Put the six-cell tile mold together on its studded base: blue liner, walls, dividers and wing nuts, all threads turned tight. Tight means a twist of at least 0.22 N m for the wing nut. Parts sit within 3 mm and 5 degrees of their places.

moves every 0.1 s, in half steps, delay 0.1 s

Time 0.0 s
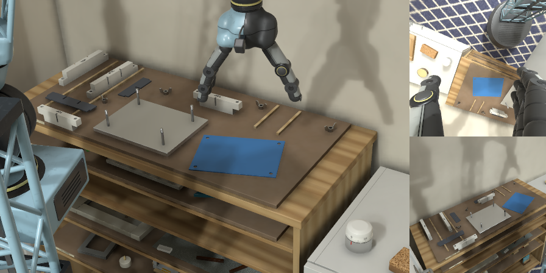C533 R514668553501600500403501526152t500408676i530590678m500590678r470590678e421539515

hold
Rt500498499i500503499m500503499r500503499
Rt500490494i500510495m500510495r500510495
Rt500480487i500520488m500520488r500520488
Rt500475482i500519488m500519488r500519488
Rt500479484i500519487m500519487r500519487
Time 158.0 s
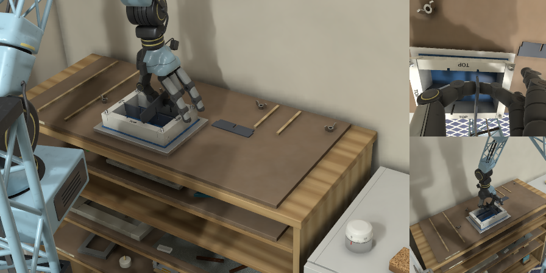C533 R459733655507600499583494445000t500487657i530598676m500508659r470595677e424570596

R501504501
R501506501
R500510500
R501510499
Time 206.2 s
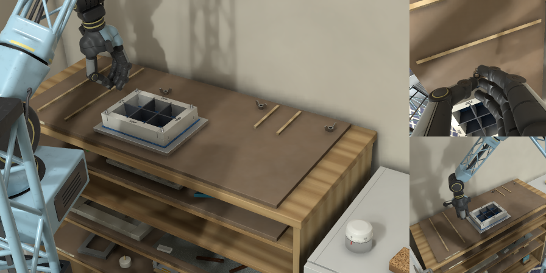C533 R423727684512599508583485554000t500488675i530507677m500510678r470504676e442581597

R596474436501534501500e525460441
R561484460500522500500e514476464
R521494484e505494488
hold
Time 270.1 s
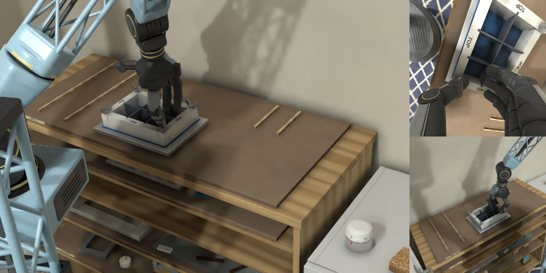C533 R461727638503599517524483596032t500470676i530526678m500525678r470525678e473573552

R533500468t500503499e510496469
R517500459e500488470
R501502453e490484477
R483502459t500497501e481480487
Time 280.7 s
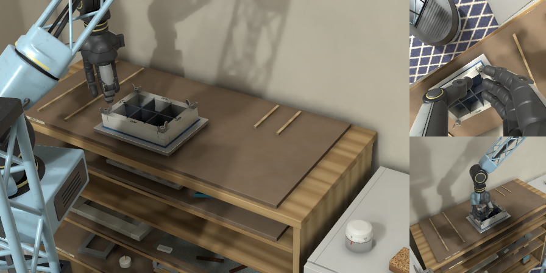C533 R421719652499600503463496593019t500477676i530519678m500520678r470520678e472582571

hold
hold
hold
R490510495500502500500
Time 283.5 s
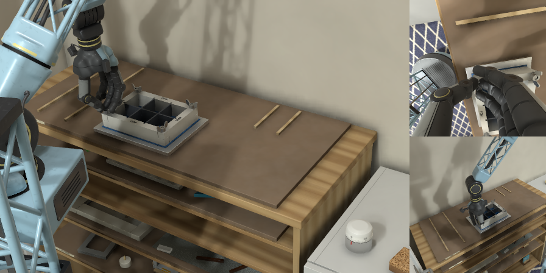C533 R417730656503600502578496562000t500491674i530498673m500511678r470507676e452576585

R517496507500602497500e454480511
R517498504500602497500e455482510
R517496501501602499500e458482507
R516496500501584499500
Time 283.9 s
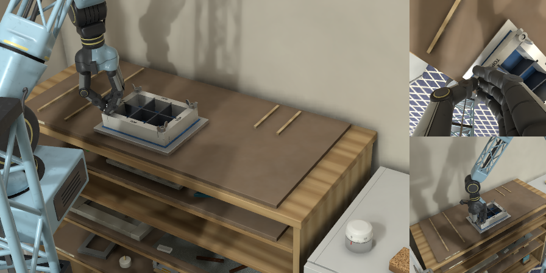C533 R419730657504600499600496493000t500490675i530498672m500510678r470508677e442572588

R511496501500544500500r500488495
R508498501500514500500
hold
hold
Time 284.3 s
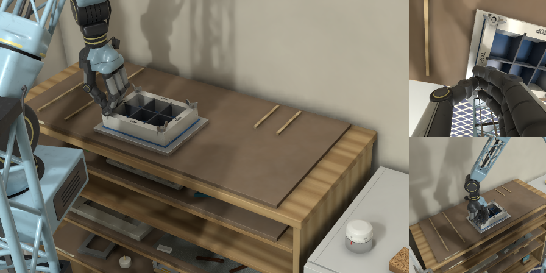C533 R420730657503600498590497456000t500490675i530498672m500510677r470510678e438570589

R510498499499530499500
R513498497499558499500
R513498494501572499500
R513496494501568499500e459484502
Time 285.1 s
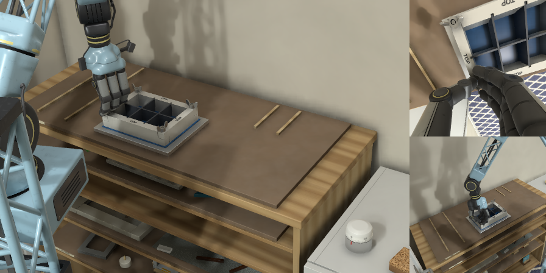C533 R422730656502600496557496418000t500488675i530498672m500508677r470514679e429568590

Rt500518491m500491495r500485494
R507500496501500499500t500506498m500497499r500495499
R507500499501498499500t500499500m500501500r500501500e490496501
R507500499500496500500i500501500e486496502
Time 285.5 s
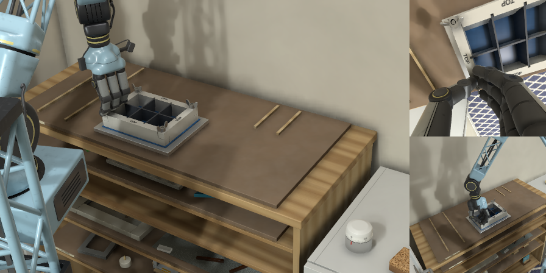C533 R422730656502600497558496419000t500486676i530498672m500508677r470513679e429568590

R506502500500494500500i500502500r500501500e487498503
R503502500500492500500t500501499m500502500r500501500e494498502
R500502497500490500500t500499499i500504500m500504500r500504500
R501500499500490500500t500495499i500512503m500508501r500506500
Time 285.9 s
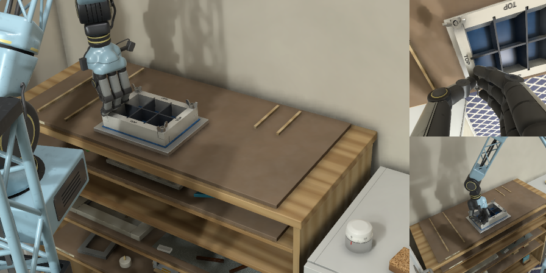C533 R423730656502600497561496421003t500484676i530500672m500510677r470515679e427567590

R501498499500490500500t500492499i500516504m500509500r500505499
R500492500500490500500t500492499i500515504m500507500
R497484500500490500500t500497500i500510503m500504500
R497474500
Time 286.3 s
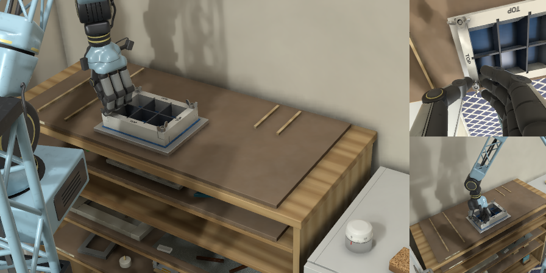C533 R423729656503600497567496426019t500477675i530515676m500519677r470520678e428567590

R500470500i500503501
R500480500
R500494500
hold
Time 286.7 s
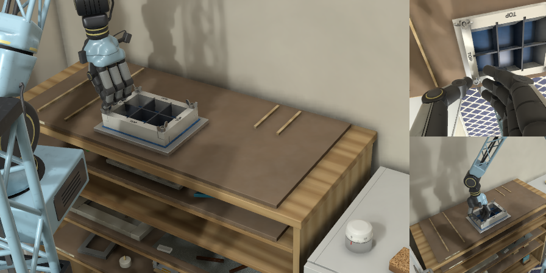C533 R422724656503600498568496427019t500477675i530519678m500520678r470520678e427564586

hold
R528494499499474501500
R555488499499448501500e554506476
R574490496500434503500e570510470
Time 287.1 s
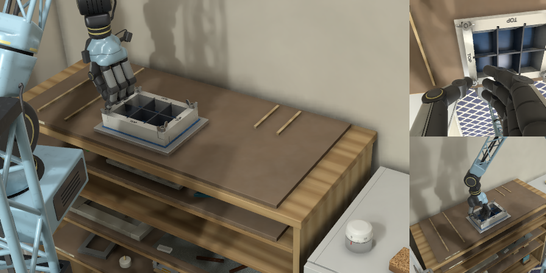C533 R426724656503600497577496436019t500477675i530519678m500520678r470520678e428564586

R577496496500430503500e573512471
R575498498501430501500e571516472
R577498499501430501500e570518470
R575498498501428501500e570520467
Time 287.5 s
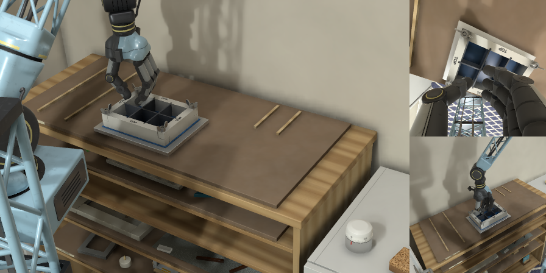C533 R442723655503600499598497481019t500477675i530519678m500520678r470520678e443567580

R575498498501428501500e569522466
R575500498500430500500e569524466
R575498498500430500500
R577498496500428500500
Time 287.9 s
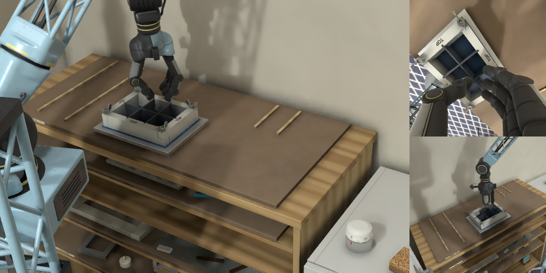C533 R458722655503600500594497533019t500477675i530519678m500520678r470520678e458571573

R577498499501428499500
R575500498501428499500e565534459
R571498499501434499500e561536460
R546500497500458500500
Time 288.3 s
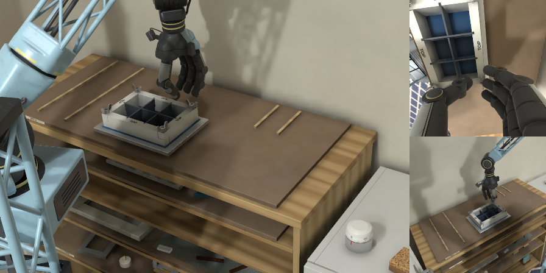C533 R474722654502600502565497576019t500477675i530519678m500520678r470520678e471578565

hold
hold
hold
R493512504500500500500
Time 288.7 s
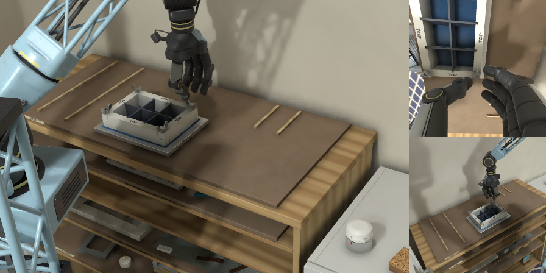C533 R478722654502600503555497583019t500477675i530519678m500520678r470520678e476581562

R484524509500498500500
R484528509
R493526504
R499524499
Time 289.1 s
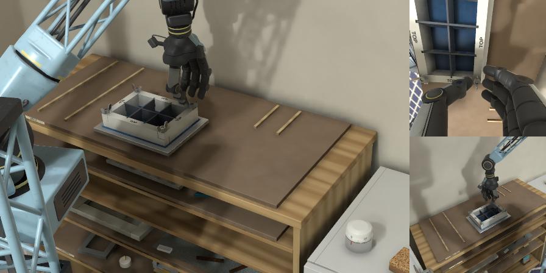C533 R475726656502600503555497584019t500477675i530519678m500520678r470520678e476583565

R500522500i500499501m500500501r500498500
R500512500500504500500t500504501i500496501m500496501r500495500
R501504501501506499500t500504500r500495500
R501500501501506499500t500505500i500494500m500494500r500495500
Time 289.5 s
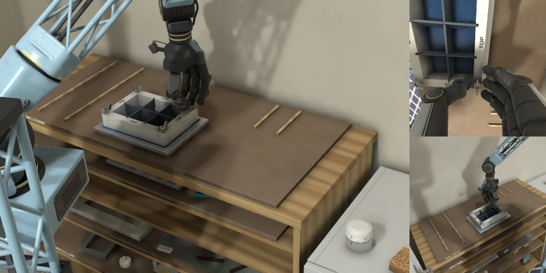C533 R475730656502600503556497583016t500479676i530518679m500518679r470518678e477585567

R500500500500506500500t500505500i500494500m500494500r500495500
R501500501500508500500t500505500i500494499m500494499r500495500
R501498501500510500500t500505500i500494499m500494499r500495500
R500500500500512500500t500505500i500495500m500494500r500495500e501500501
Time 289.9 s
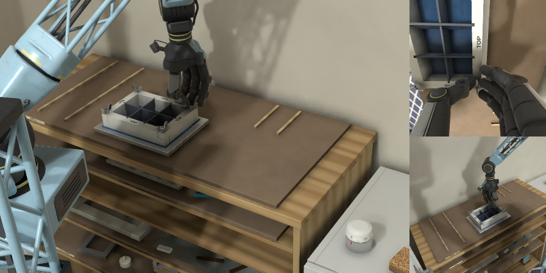C533 R476730656503600503560496580004t500484676i530511678m500511678r470512678e476584567

R500500500500514500500t500504498i500498499m500498499r500498499
R501500501500520500500t500512494i500495497m500495497r500493496
R503500503500530500500t500521489i500491495m500490495r500487494
R507500505500556500500t500521489m500489495
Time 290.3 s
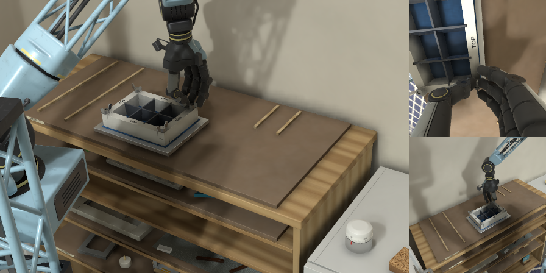C533 R476730656503600502570496571000t500487675i530505676m500509677r470510678e475584568

R510498505500582500500t500518491m500488495e466484525
R512496505499596499500t500518491i500497499m500486494e463484527
R514496504499600499500t500520490i500497499m500484493r500490496e461484529
R514498501500602497500e460484527
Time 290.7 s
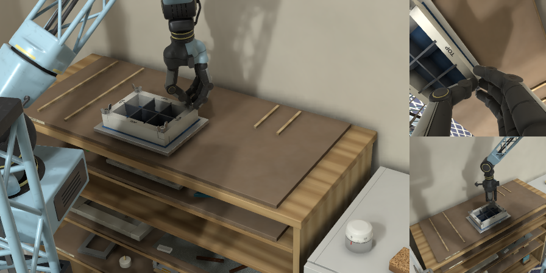C533 R478730657503600500598497520000t500489674i530499673m500510678r470507677e469581573

R514496498500602497500
R514496495500602500500i500499500
R513498494500602500500e466488522
R512496492499602499500e468490521
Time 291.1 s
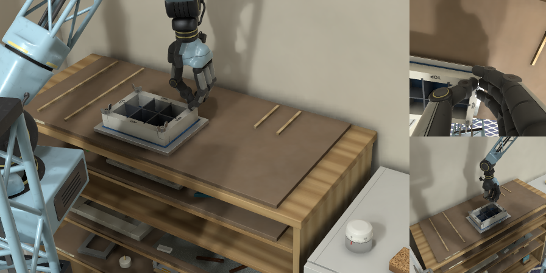C533 R480730657503600498585497448000t500489674i530497673m500510678r470507677e461578579

R510496491499602499500e466490519
R508496488499602499500e466488516
R507496486500598500500
R506498489500566500500t500521489i500499500r500487494
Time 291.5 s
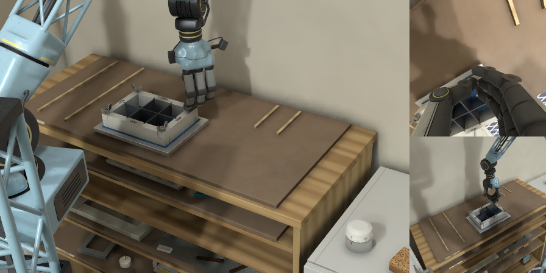C533 R481730655501600496529496404000t500489675i530496673m500509677r470509678e454576583

hold
R503498495499506499500r500484493
hold
hold
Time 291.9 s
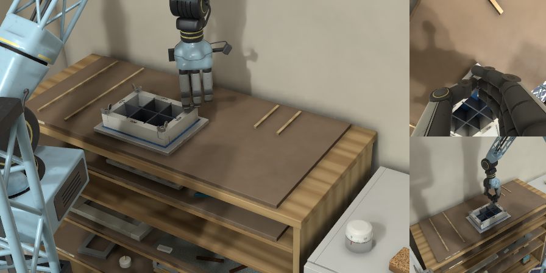C533 R482730654500600496509496400000t500488675i530496673m500509677r470511678e452575585

R503498492500528500500e481494509
R504498489500552500500e458490521
R502498490499542499500e463492519
Re481496509
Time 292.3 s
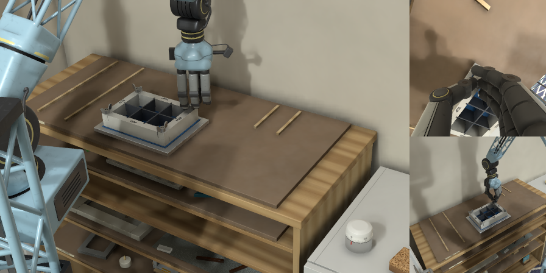C533 R482730653499600496487496401000t500488675i530495673m500509677r470513679e448575587

Rm500486494r500481492
hold
R501498499
hold
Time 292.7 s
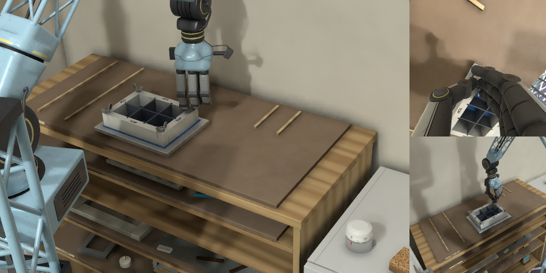C533 R482730653499600496485496401000t500488675i530495673m500509678r470513679e446574588

Rt500520490
R500498500501502499500t500510496m500493497r500491497
R501498501501498499500t500499500m500499500r500500501e491498505
R501500501500496500500i500501500m500501500r500501500e487498509
R500500503500496500500e487500509
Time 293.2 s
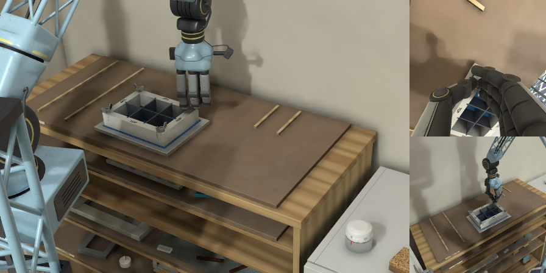C533 R482730653499600496486496401000t500488676i530495673m500510678r470513679e445574588

R499500501500494500500t500500499i500502500m500501499r500501499e491500505
R500500500500492500500t500498499i500503500m500501499r500501499
R500500500500490500500t500494500i500508501m500505499r500505499
R500498500500490500500t500490501i500518504m500510500r500507500
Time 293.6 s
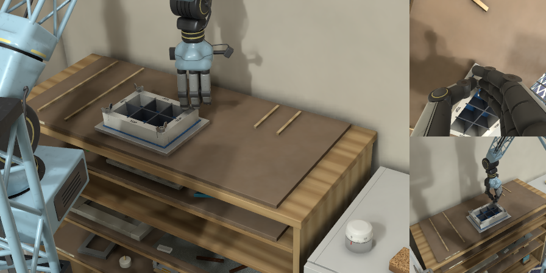C533 R482730653499600496491496400002t500486675i530497673m500512678r470515679e444574589

R499492501500492500500t500492501i500518505m500508501r500505500
R499486501500492500500t500496501i500514504m500504501r500502500
R501480501500494500500t500499500i500508502m500501500
R500472500500496500500
